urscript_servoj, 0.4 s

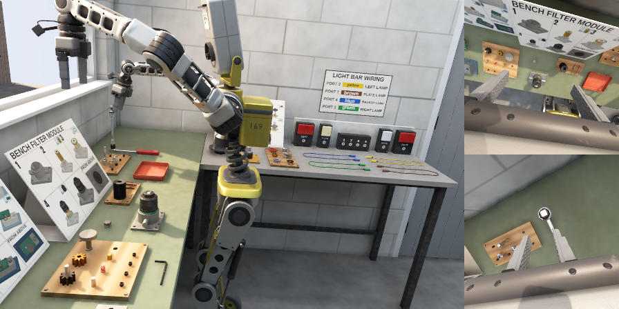R joints 110 53 -108 76 -87 79 -144, 564 -370 234, 26 -6 -96, -23 -97 0, 39. L joints 140 33 -125 58 -53 108 -161, 486 296 448, 0 0 -100, 0 -100 0, 110. Torso joints 470. Base. Camera 68 1300 605, -5 -95 -32, -100 2 9
servoj([1.9164, 0.9201, -1.8777, 1.3350, -1.5195, 1.3718, -2.5106]) # right
rq_move(164) # right
servoj([2.4430, 0.5675, -2.1793, 1.0188, -0.9317, 1.8893, -2.8101]) # left
rq_move(0) # left
set_torso([0.470])
set_base([0.000, 0.000, 0.0000])

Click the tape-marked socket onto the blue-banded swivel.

servoj([1.8202, 0.9006, -1.8951, 1.5244, -1.5660, 1.2412, -2.4915]) # right
rq_move(171) # right
servoj([2.4434, 0.5669, -2.1792, 1.0173, -0.9319, 1.8901, -2.8110]) # left
set_base([0.000, 0.000, 0.0002])
